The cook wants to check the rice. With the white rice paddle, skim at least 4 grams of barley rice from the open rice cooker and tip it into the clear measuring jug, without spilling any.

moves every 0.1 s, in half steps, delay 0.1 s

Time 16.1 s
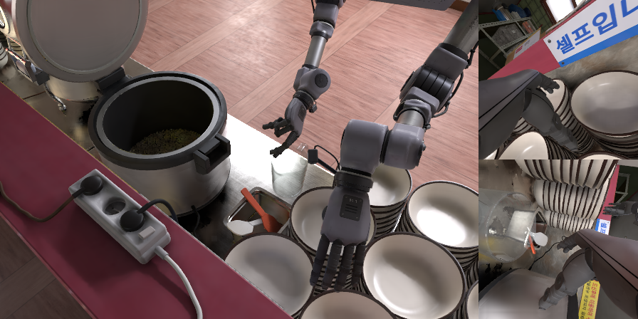C548 R518724474413547483517497402096t515489623i526604625m505605625r489540566l473537560e571662574 L536675348485597479526524594096t515512623i526395624m505394625r484394622l460398603e604655440

R454490529508522497500t500510501i499490500m500489500
R452492524509520493500t500511500i499490500m500489500
R455496517510516491500t500511500i499490500m500489500
R462500509509512488500t500511500i499490500m500489500
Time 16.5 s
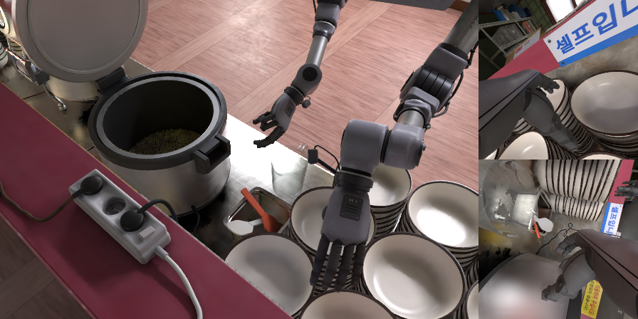C548 R509723480414550497505502400079t515500625i525593625m505594625r489540566l473537560e572662573 L536675348485597479526524594096t515512623i526395624m505394625r484394622l460398603e604655440

R465506508508512486500t500511500i499489500m500489500
R473512504508508486500t500511500i499489500m500489500
R477516499508504484500t500503500i500499500m500498500
R483522493507500481500t501518498i499492499m500492498r500500498l500501498
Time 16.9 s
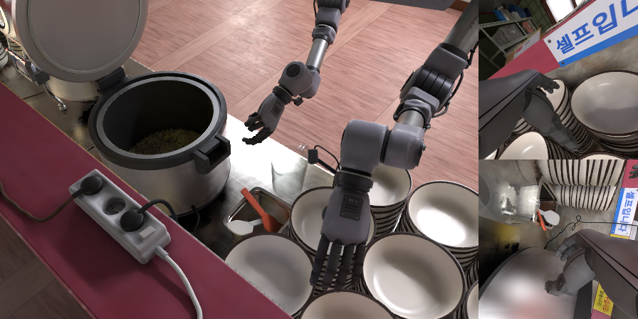C548 R501725482420560507498509400049t515514624i523578626m505579625r489540566l473537560e572664570 L536675348485597479526524594096t515512623i526395624m505394625r484394622l460398603e604655440

R492524486507496481500t500499500i500498500m500498500r500499500l500501500
R501526477507492481500t500501500i500495500m500496500r500500501
R507528466506488479500t500504499i500497499m500498500r500500501l500500501
R513528456504482480500t501522495i499490498m500491498r500501498l500500498
